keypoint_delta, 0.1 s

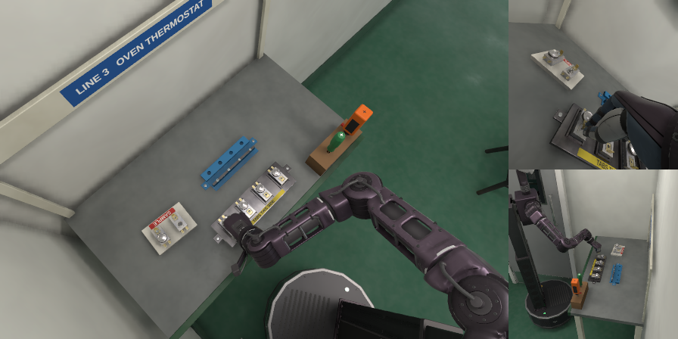R 0 928 123, 0 100 0, -64 0 77, 0, tips 13 33 105, 15 43 106, 6 37 58, -8 34 52, -18 33 47. Base. Camera 1824, 6 95 32, 100 -6 0

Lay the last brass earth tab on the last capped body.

R503515507504501496499501503t501504499i500496499m500500500r500500500l500500500 B500500500
